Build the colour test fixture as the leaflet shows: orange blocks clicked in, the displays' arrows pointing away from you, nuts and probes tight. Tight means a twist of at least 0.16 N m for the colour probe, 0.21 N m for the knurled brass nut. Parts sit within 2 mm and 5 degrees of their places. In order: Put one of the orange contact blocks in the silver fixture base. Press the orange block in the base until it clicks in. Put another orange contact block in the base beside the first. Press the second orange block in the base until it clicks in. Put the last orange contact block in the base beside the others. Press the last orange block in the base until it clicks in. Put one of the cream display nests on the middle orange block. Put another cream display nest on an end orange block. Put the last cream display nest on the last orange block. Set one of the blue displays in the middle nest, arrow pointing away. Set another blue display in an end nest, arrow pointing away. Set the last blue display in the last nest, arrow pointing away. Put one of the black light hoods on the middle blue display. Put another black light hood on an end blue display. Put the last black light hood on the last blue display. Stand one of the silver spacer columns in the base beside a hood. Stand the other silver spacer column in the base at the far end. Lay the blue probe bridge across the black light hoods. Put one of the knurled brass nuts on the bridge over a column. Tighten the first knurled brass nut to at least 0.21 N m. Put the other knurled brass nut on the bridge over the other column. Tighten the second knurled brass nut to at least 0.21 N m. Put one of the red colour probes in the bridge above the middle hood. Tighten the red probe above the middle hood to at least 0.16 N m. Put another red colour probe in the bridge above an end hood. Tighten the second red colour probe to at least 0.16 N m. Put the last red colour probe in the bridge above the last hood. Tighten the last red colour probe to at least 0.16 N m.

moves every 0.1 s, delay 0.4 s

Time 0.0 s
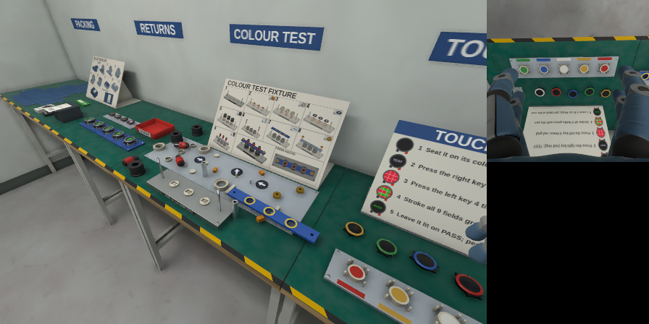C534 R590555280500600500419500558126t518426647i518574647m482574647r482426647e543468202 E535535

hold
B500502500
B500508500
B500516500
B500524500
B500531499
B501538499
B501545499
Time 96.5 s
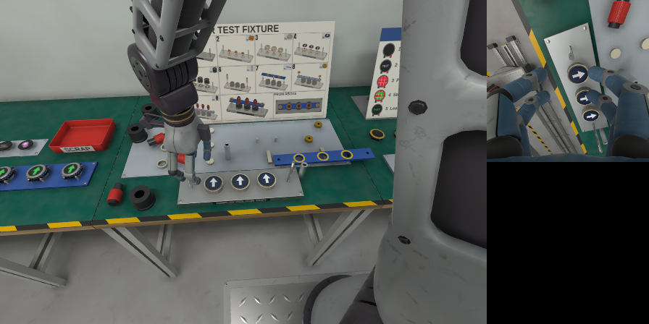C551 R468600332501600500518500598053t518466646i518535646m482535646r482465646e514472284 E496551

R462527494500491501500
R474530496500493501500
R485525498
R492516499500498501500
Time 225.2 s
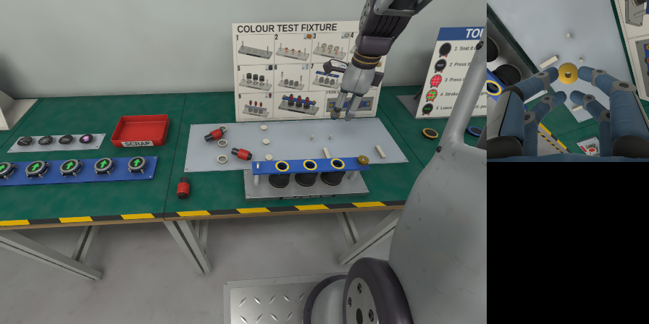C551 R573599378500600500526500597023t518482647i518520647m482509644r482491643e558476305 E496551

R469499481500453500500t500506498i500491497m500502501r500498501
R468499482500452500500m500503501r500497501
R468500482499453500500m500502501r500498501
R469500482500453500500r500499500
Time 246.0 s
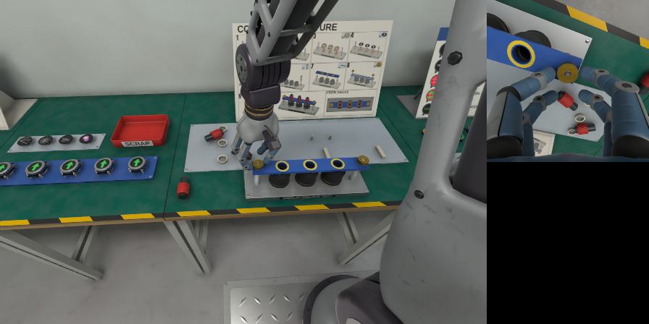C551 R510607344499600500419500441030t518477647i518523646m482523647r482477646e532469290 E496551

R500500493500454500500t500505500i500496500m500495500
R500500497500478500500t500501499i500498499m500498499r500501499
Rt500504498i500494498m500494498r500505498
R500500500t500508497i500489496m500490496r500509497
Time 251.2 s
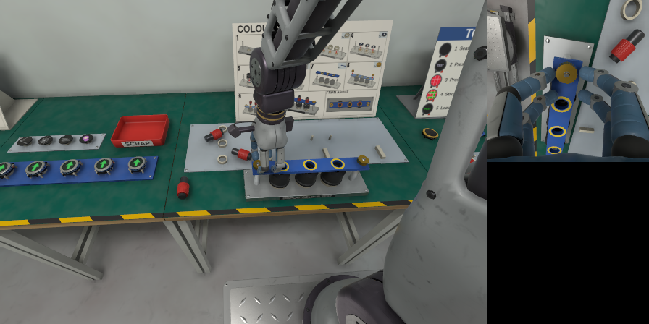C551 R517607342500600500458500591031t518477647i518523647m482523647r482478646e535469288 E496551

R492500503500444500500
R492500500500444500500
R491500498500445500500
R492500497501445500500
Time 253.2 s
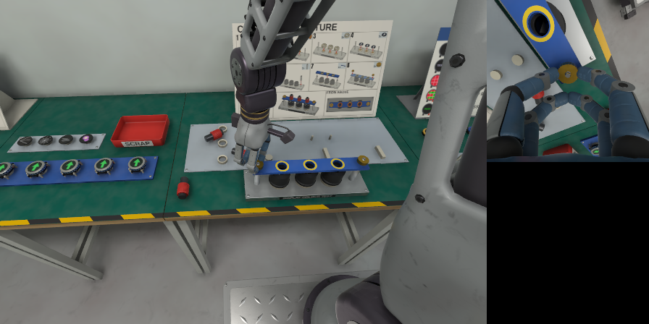C551 R509607343500600500446500416021t518482646i518519646m482505641r482494641e532469289 E496551

R509499500500557500500
R508500499500558500500
R508500497500558501500
R507499495500558501500
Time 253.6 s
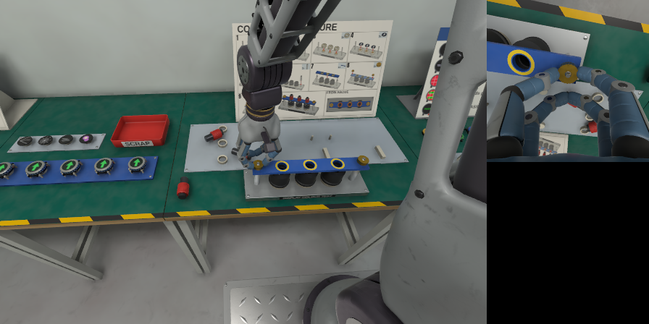C551 R513607345500600500401500487021t518483646i518519646m482505641r482495641e533470290 E496551

R505499494500558500500
R504500494499554500500
R502500494500548500500
R501499494500544500500
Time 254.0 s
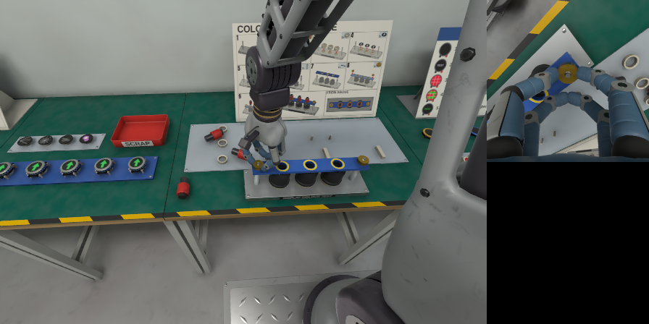C551 R516607343500600500434500575020t518482646i518519646m482505641r482495641e535469289 E496551

R500499494500543500500
R499500495500543501500
R498500495500542501500
R497499495500543500500
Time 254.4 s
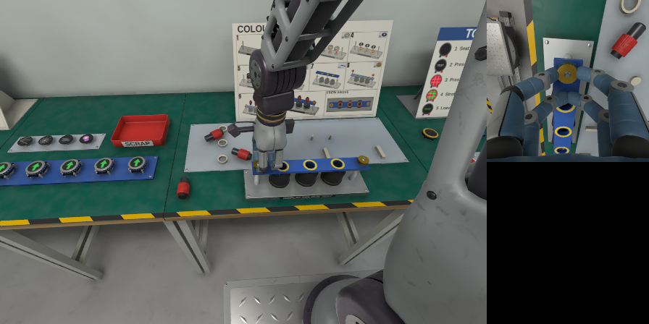C551 R518607340500600500502500600020t518482646i518518646m482505641r482495641e536468287 E496551

R496499496500543500500
R495499496500543500500
R495499497500543500500
R494500498500543500500
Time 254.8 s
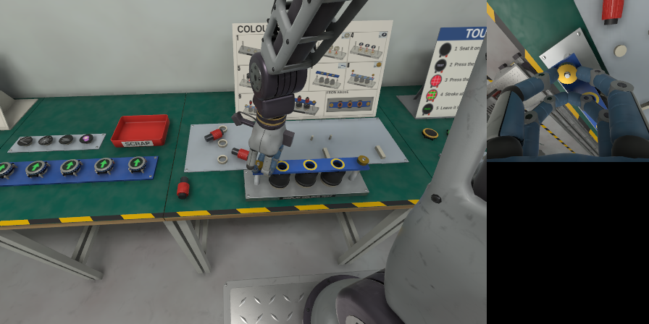C551 R517608338500600500554500584020t517482646i518518646m482505641r482495641e536468286 E496551

R494500499500543500500
R495499500500534500500
R497499503501517500500t503529485i499462478
R499500503i499462478
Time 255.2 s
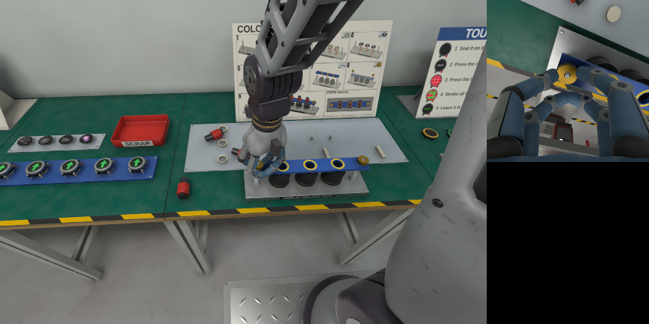C551 R514608336500600500596500528021t516482646i518518646m482505641r482495641e535467285 E496551

Ri498462478
Ri498462478
R499500502500509500500i498462478
R497500502500522500500i498462478
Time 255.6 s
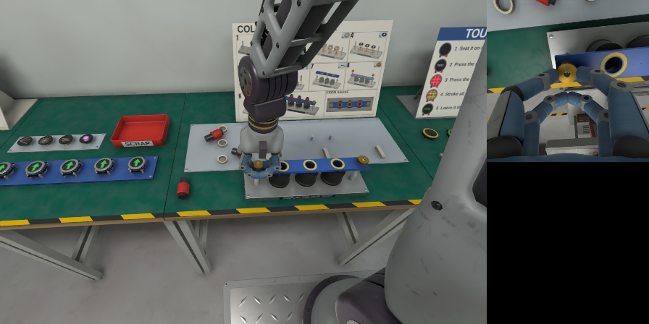C551 R513607335500600500600500498020t517482646i518518646m482505641r482495641e534467285 E496551

R495500503500532500500i498462478
R495499503500535500500i498461478
R497499504501528500500i498462478
R499500502500514500500i498461477
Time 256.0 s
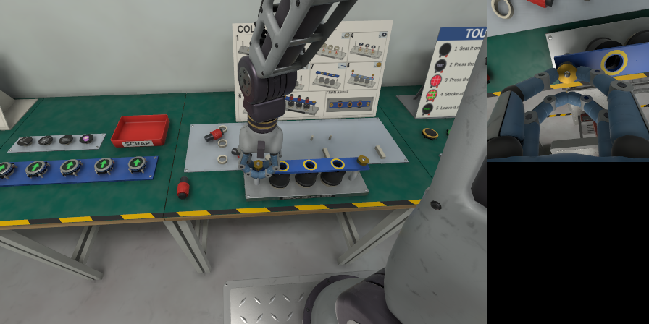C551 R512607336500600500599500483021t517482646i518518646m482505641r482495641e534468285 E496551

Ri498461477
Ri498461477
Ri498461477
Rt501515494i499479491m500487493r500513493
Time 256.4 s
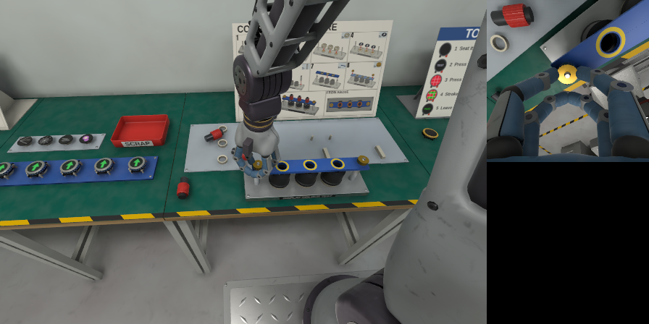C551 R511607336500600500586500449020t518482646i518518646m482505641r482495641e533468285 E496551

R500499500t500499500i500499500m500499500r500501500
R500498500i500501500m500501500r500499500
R500498500
R500498500t500500499m500500499r500500499
Ri500500499m500500499r500499500
R500496500t500496499i500504499m500505500r500495500
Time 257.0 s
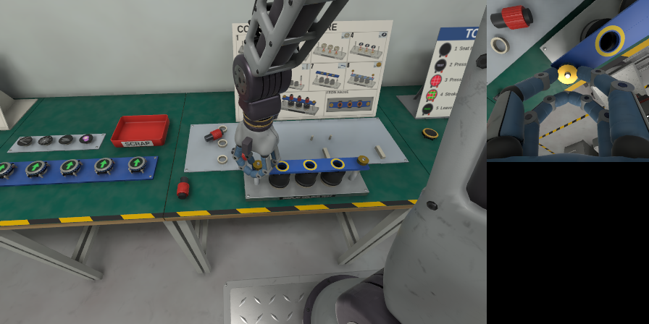C551 R511607336500600500585500448024t518480647i518520647m482506642r482494642e533468285 E496551

R500493500t500493500i500506500m500513503r500488503
R498486499501499500500t500496501i500503500m500511503r500490503
R494477498500498500500t501495500i500504500m500513503r500487503
R481475496500493500500t501498500i500502500m500509502r500491502
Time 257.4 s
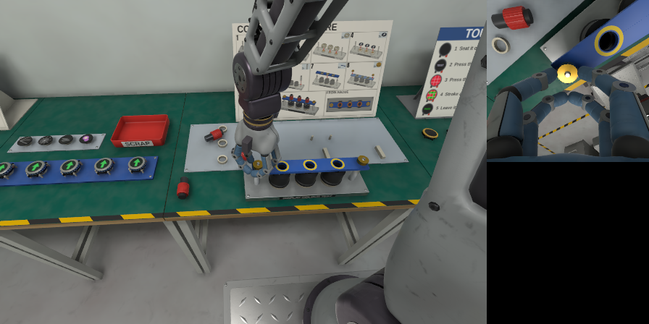C551 R511606336500600499585500447026t518479646i518521647m482507642r482492642e533468285 E496551

R463485493500487500500t501499500m500508502r500492502
R450494490500482500500
R446499489499480500500
R445502489500480501500
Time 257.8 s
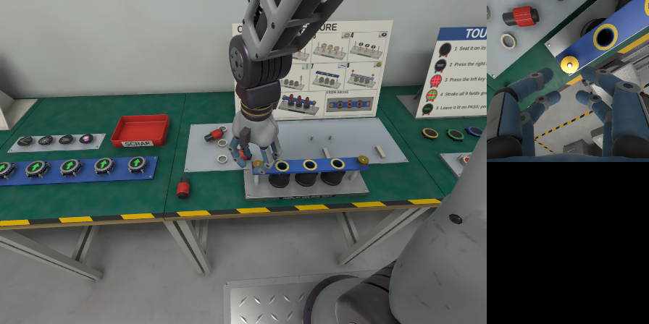C551 R508599336500600500586500450037t518473646i518526646m482520645r482480645e535466279 E496551

R446506489500481501500r500499500
R451516490500483501500
R460532492499486501500
R470541494499489500500
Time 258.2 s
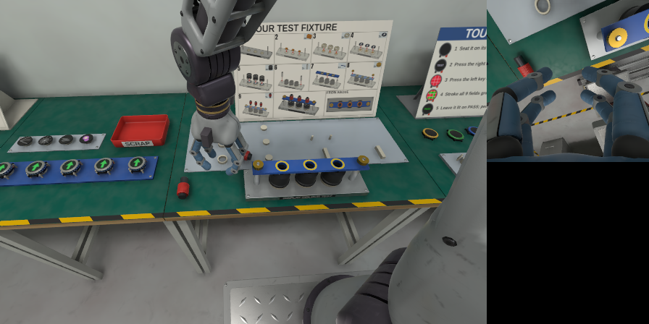C551 R484596331501600500598500478038t519473646i518527646m482526646r482474647e526467278 E496551

R477542496500492501500
R484534497500494501500
R490523498500496501500
R495512499
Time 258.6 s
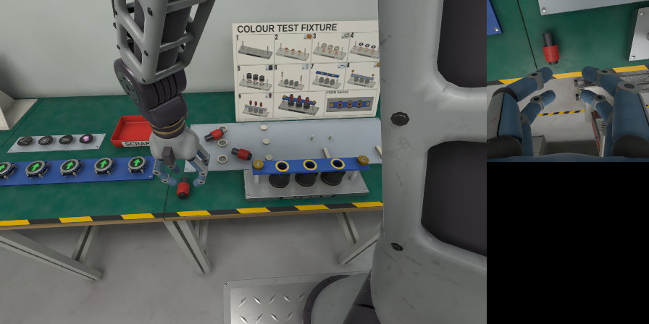C551 R466608328501600500600499500038t519473646i518527646m482526646r482473647e511474286 E496551

hold
R500501500
hold
hold
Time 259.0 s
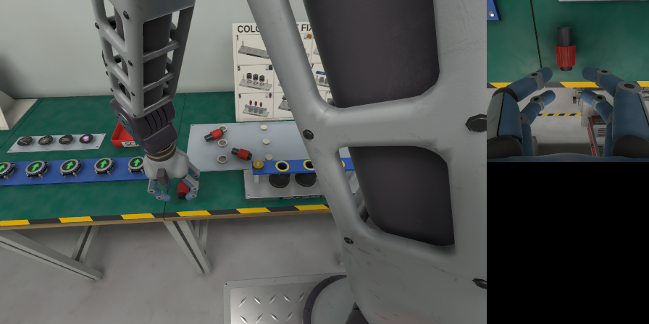C551 R461619327500600500600500506038t519473646i518527646m482526646r482473647e504479290 E496551

R500505501
R499512503
R499518504
R500520503
R500517502
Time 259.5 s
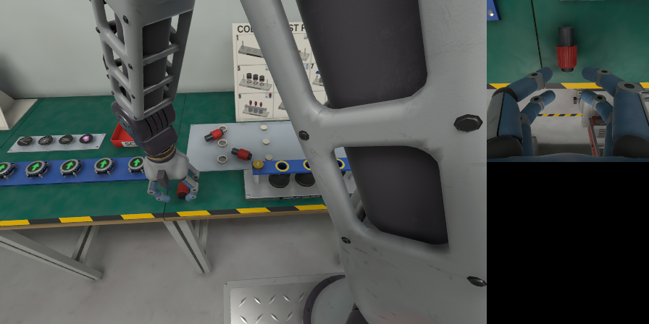C551 R461620327500600500600500506038t519473646i518527646m482526646r482473647e502480291 E496551

R500512501
R500506500
hold
hold
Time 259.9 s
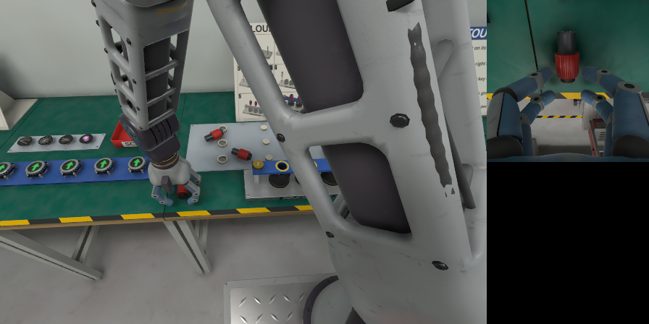C551 R461627328500600500600500506038t519473646i518527646m482526646r482473647e499483294 E496551

hold
Rt500503500i500497500m500497500r500504500
Rt500504500i500495500m500495500r500505500
Rt500504500r500505500
Rt500504500i500495500m500495500r500505500
Rt500504500i500496500r500504500
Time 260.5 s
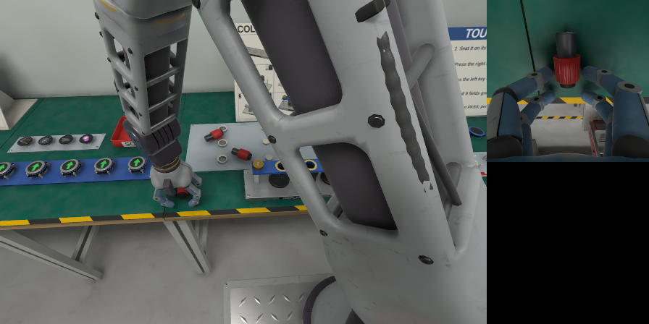C551 R461629328500600500600500506038t519473646i518527646m482526646r482473647e497485296 E496551

Rt500502499i500497499m500497499r500503499
Rt500503499i500494498m500496498r500505498
hold
Rt500505499i500493498m500496499r500504499
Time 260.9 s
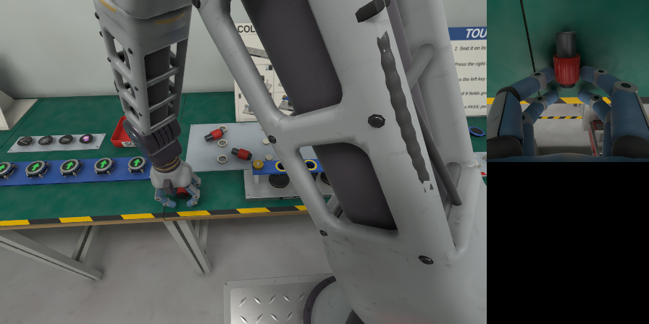C551 R461629328500600500600500506030t519477647i518522647m482521646r482479647e497485296 E496551

hold
hold
hold
R500495502
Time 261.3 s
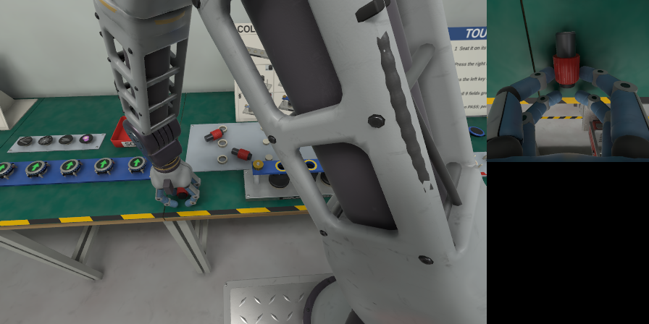C551 R461629328500600500600500506029t519477646i518522646m482517645r482484645e497485296 E496551

R500491504t500504499i500495499m500501501r500499500
R499488506
R499487506t500503499i500496499m500502501r500498501
R500488506
R500490505501500499500
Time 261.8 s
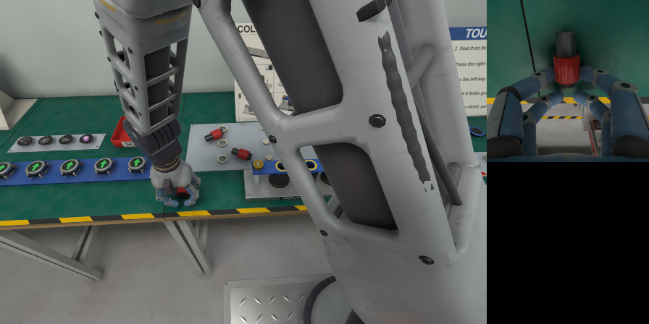C551 R461629329500600500600500506028t519477647i518521646m482515645r482485645e498485296 E496551

R499494503
hold
R500500500
Rm500501500
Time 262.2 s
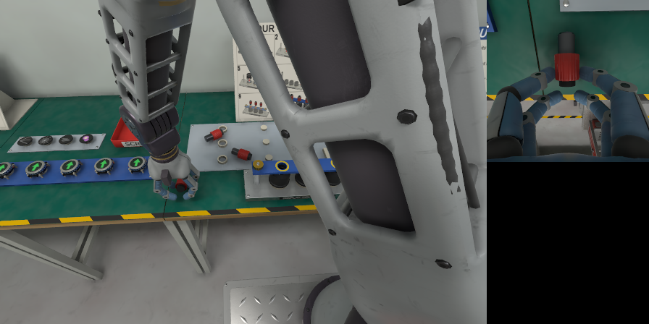C551 R461623331500600500600500506029t519477647i518522647m482516646r482484646e501483295 E496551

Rt500504499i500494498m500499499r500501499
Rt500507498i500489497m500493498r500507498
Rt500512496i500483494m500488495r500512495
Ri500482494m500488495r500512495
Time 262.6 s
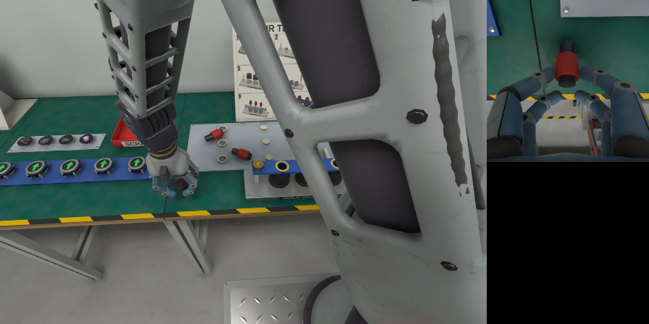C551 R461622332501600501600499506028t519478646i518522647m482517646r482483646e501482294 E496551

R500499500t500513496i500482494
R501494500m500496499r500504499
R503486500500499500500
R509474501499496499500
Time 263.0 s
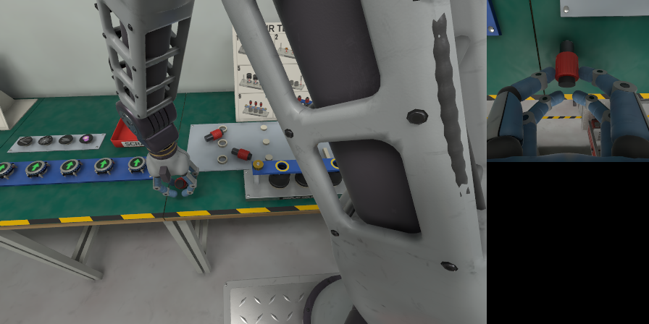C551 R461622332501600501600499506027t519478646i518521646m482511644r482489644e501482294 E496551

R515463502499492497500
R520454503499490496500
R523451503499489495500
R529452503499487494500
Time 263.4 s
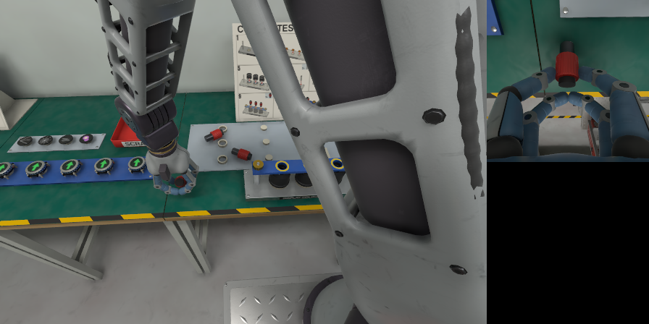C551 R461619332501600501600499507026t519479646i518521646m482507642r482494642e503480293 E496551

R535457504498484492500
R543469506496480490500
R550482507495477489500
R554493507493476488500
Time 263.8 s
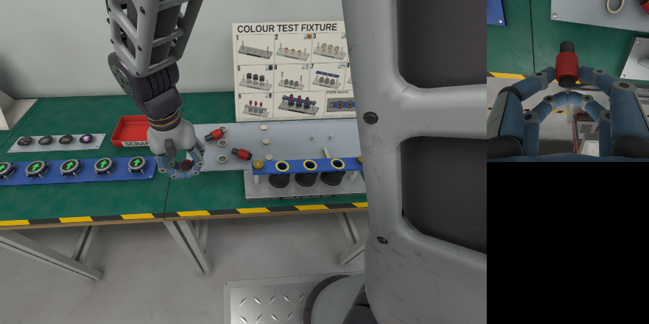C551 R471598333506600500597494523026t519479646i518521646m482507642r482494642e518470282 E496551

R556499507492476488500
R556501508492476488500
R556501507491476488500
R556501508489476487500
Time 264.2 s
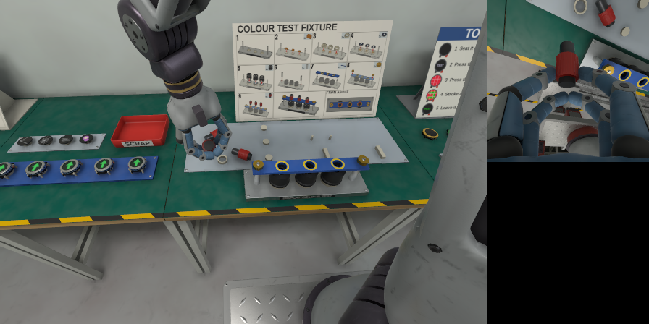C551 R488586335518598498586485548026t519479646i518521646m482507642r482494642e525467278 E496551

R556501508488477487500
R556502508487479487500
R555503507486480488500
R550506507487482489500
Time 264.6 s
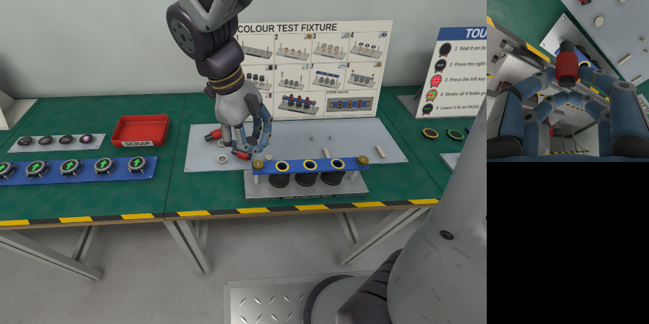C551 R513586338535593495560481577026t519479646i518521646m482507642r482494642e530467279 E496551

R543510505489484490500
R528512504492489493500
R514511502496495496500
R506508501498498498500
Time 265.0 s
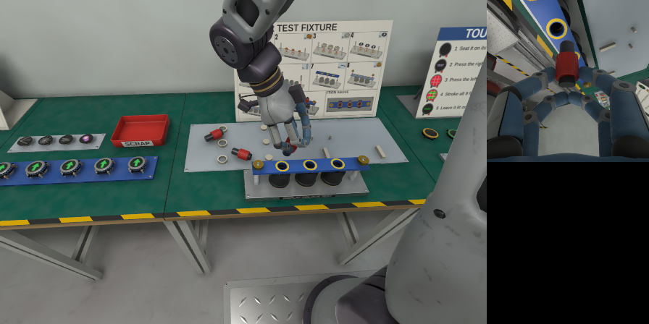C551 R538586340553584492529491595026t519479646i518521646m482507642r482494642e533467283 E496551

hold
hold
hold
R496504499500500499500
